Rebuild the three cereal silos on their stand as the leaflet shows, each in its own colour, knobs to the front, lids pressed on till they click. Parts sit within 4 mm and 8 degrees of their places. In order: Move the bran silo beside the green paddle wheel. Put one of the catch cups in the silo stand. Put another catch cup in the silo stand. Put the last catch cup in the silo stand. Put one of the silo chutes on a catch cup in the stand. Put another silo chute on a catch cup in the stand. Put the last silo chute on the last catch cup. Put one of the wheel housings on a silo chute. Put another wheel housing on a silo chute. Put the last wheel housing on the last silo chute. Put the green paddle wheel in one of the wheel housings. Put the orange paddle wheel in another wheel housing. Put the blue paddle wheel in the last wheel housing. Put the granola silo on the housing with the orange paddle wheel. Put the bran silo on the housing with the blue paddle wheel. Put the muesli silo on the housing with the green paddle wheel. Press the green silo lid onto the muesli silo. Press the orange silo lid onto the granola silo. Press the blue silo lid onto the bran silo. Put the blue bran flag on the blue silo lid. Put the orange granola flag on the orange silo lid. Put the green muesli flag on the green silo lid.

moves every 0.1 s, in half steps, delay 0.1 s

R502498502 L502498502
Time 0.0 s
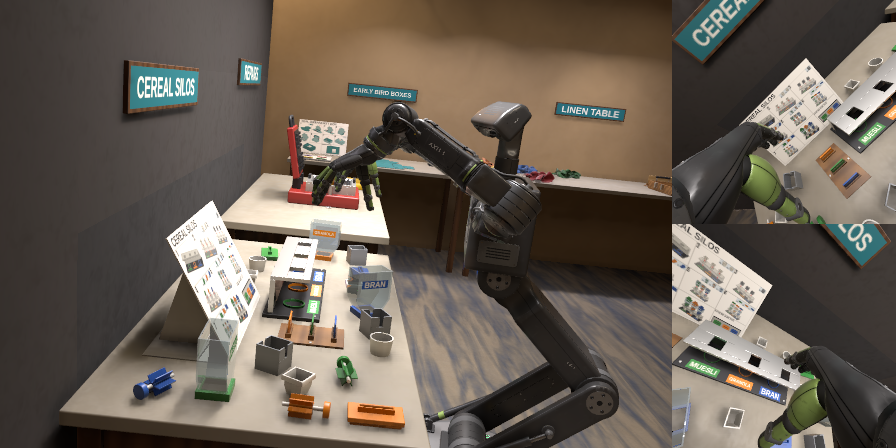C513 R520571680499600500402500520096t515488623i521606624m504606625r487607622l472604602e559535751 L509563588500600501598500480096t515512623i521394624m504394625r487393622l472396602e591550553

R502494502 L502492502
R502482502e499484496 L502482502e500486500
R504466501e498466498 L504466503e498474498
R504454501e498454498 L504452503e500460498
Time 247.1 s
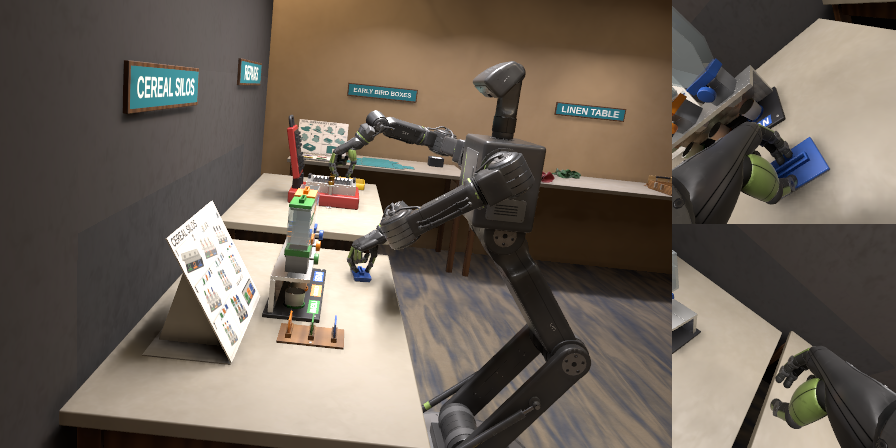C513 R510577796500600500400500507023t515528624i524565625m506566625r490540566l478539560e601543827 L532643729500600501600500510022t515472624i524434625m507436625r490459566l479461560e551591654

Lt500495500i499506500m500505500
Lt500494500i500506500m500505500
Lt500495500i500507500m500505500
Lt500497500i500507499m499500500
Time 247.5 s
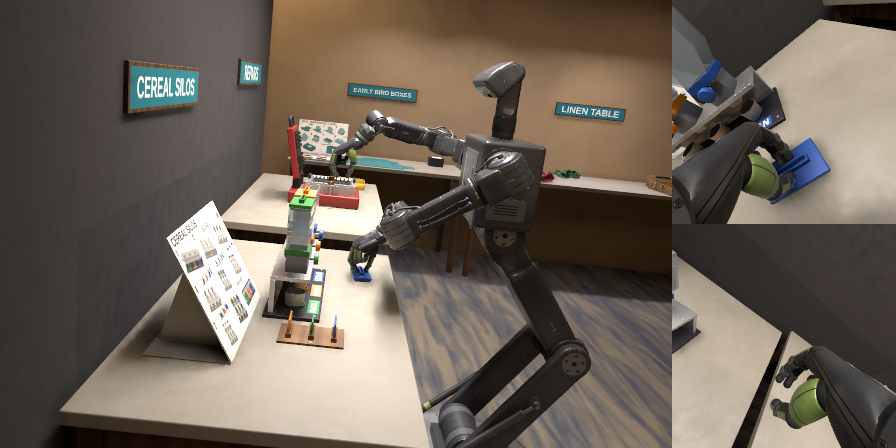C513 R509577796500600500400500507023t515528624i524565625m506566625r490540566l478539560e601543827 L531642729499600501600501510013t515467625i524438626m507440625r490459566l479461560e551591654

Lt500500499i500508499
Lt500497499i499505499m500502499
Lt501491497i499505498m500505498r500500499l500500499
Lt501483495i498507497m500508497r500500497l500500497
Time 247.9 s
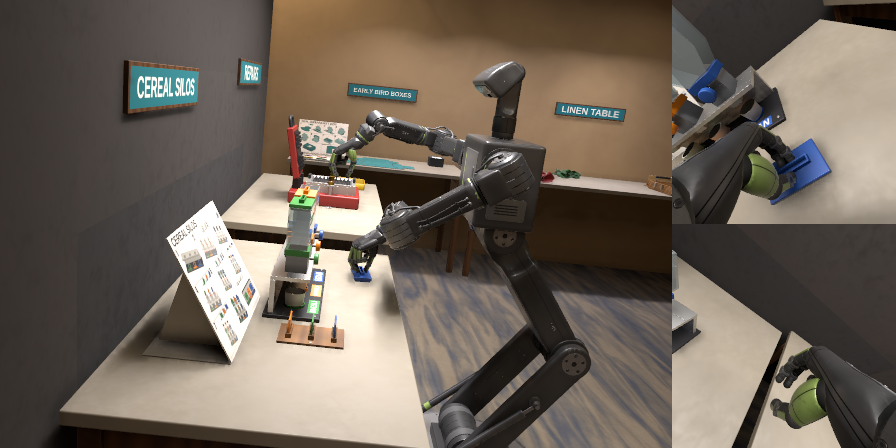C513 R510577796500600500400500507023t515528624i524565625m506566625r490540566l478539560e602543827 L531642729499600501600501510011t515467625i524442626m506441625r490459566l479461560e551591654

Lt502477492i497511496m499510496
Lr500500497l501500497
L504502496i498511496r500500497
L502494496r500500497l501499498
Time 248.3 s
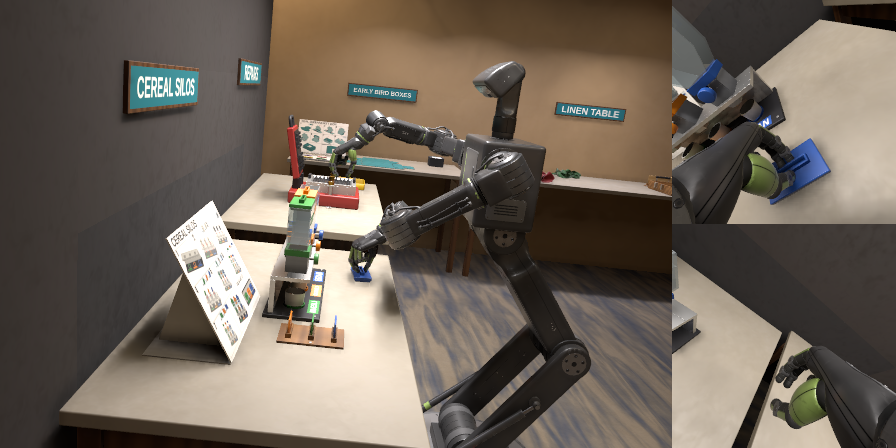C513 R510577796500600500400500508023t515528624i524565625m506566625r490540566l478539560e602543827 L531642729499600501600501509008t515465624i524442626m506442625r490460562l479461556e551591654

L500480496r500500497l500499498
L492448494500502500500
L484418492m500510495r500499497l500500498
L472398488500502500500e468450495
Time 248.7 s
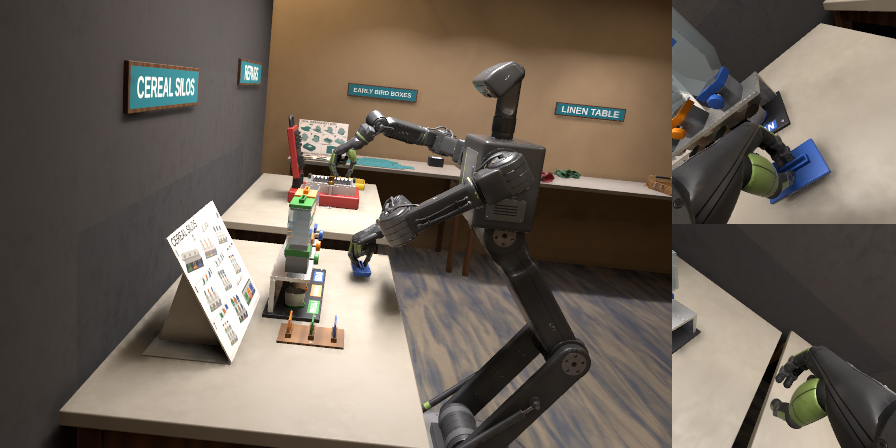C513 R509577796500600500400500507023t515528624i524565625m506566625r490540566l478539560e602543827 L530635728500600500600500509008t515465624i524443626m506442625r490460559l479460554e549589653

L464386485500502500500l500499498e454416491
L460380483500504500500r499499498e446382487
L458380483500504500500e450358485
L458380483500504500500e464352481
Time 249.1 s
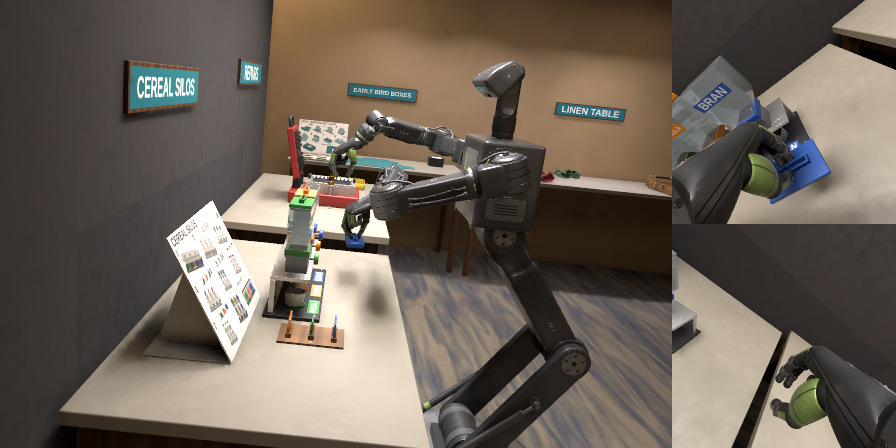C513 R509577796500600500400500507023t515528624i524565625m506566625r490540566l478539560e602543827 L522611725499600500600501506008t515465624i524443626m507442625r490458557l478459552e540572650

L458380483e482380484
L458380483500502500500e492414484
L456382483500504500500e498434484
Re500500498 L454382481500504500500e502440488
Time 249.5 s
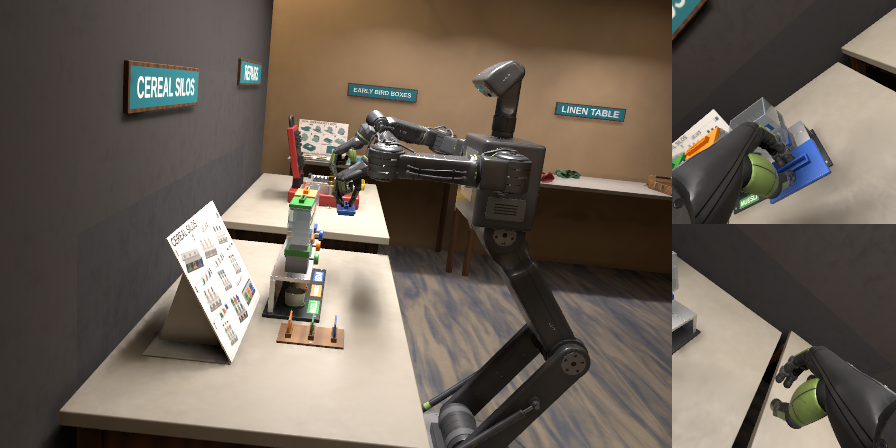C513 R510577796500600500400500507023t515528624i524565625m506566625r490540566l478539560e602542827 L513585722500600500600500504008t515465624i524443626m507442625r490458556l478459551e535546646

L452388479500504500500e504442492
L442410473500504500500e506454488
L427432469500504502500
L421478467500506500500
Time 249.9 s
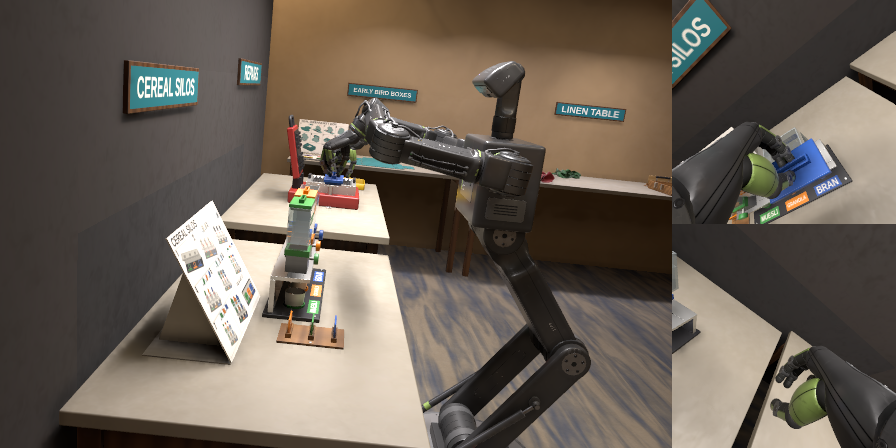C513 R510577796500600500400500508023t515528624i524565625m506566625r490540566l478539560e602542827 L500563718500600500600500501008t515465624i524443626m507442625r490458556l478459551e535533643

L423510467500506502500
L444528475500504502500t504479492m498511495r500499499l500499499
L470526485
L490514494
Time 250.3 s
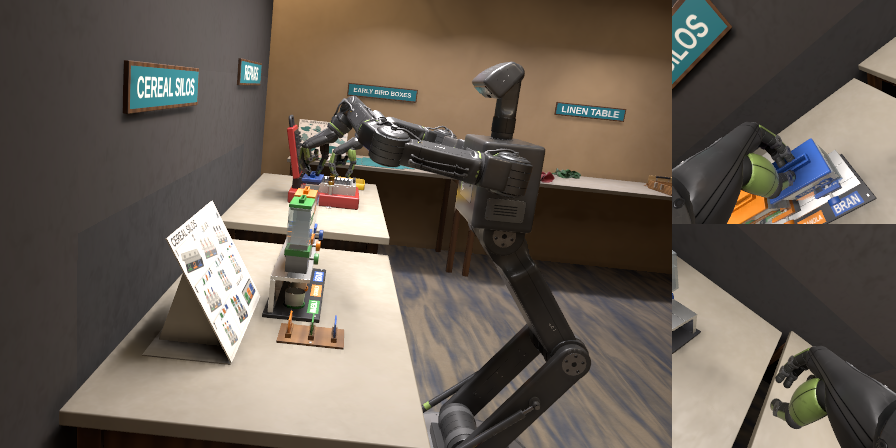C513 R509577796500600500400500507023t515528624i524565625m506566625r490540566l478539560e602542827 L486566712501600500600499498008t515465624i524443626m506442625r490458556l478458551e535535640

hold
L504498498
hold
hold
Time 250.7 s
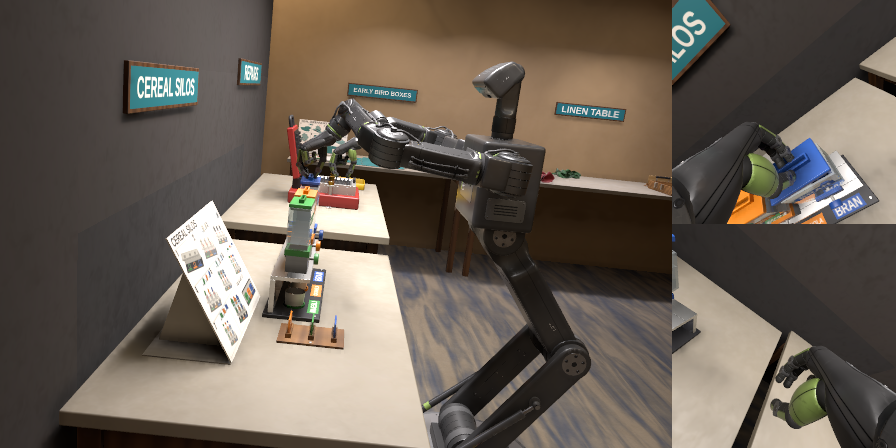C513 R510577796500600500400500507023t515528624i524565625m506566625r490540566l478539560e602543827 L485567712500600500600500498008t516465625i524443626m505443625r490457555l478458550e535536639

L502502498500504500500
L500506498500508502500
L500508498500506502500
L502506498
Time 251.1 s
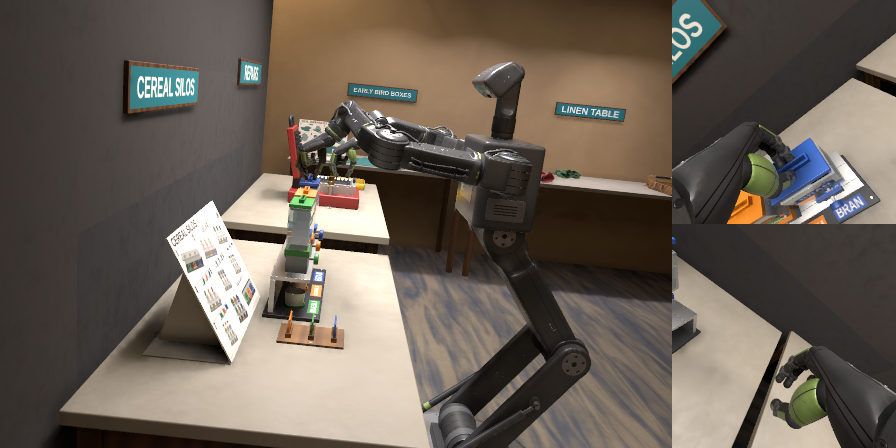C513 R509577796500600500400500507023t515528624i524565625m506566625r490540566l478539560e602542827 L485568712499600500600501494008t516465625i524443626m505443625r490457555l478458550e535537638

L504506500500502500500
L504508500t502479492m500510495
L502508498
L502506496
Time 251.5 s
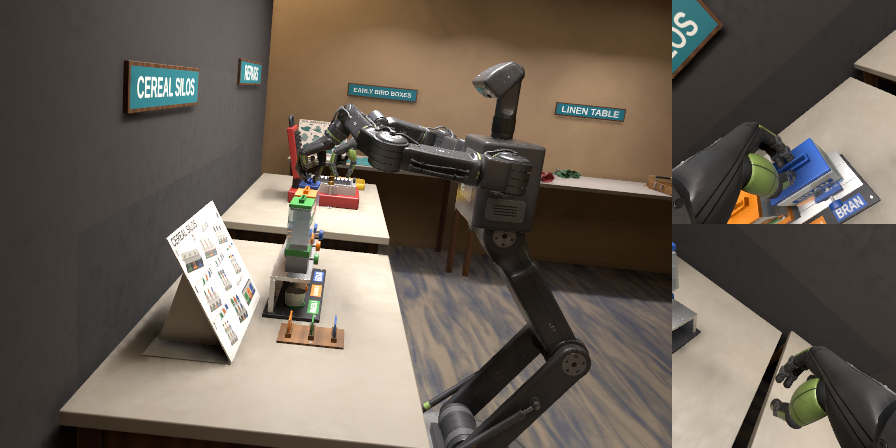C513 R510577796500600500400500507023t515528624i524565625m506566625r490540566l478539560e602542827 L485570712499600500600501493008t515465624i524443626m505443625r490457555l478458550e535538638

L504504496
hold
L502500498
hold
hold
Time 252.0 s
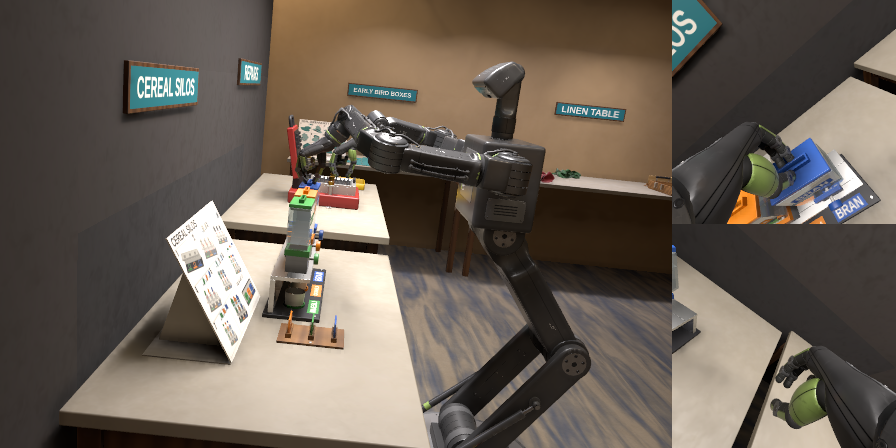C513 R510577796500600500400500507023t515528624i524565625m506566625r490540566l478539560e602542827 L485571712499600500600501493008t515465624i524443626m506443625r490457555l478458550e535539638

L502506498
L502510498
L502516496
L502520496
L502522496
